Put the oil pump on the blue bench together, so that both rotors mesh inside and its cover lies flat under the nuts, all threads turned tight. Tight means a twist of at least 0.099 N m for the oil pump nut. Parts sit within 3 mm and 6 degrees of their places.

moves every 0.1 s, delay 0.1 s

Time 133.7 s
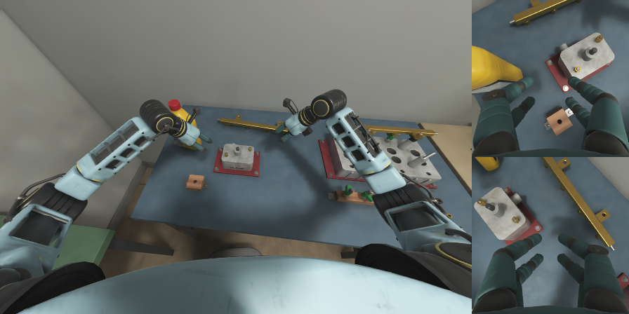C556 R544619358469589534573500569023t519480631i519519631m481519631r481481631e595594275 L464619348529588537578500438050t519533631i519467631m481467631r481533631e396588273 E497556

done
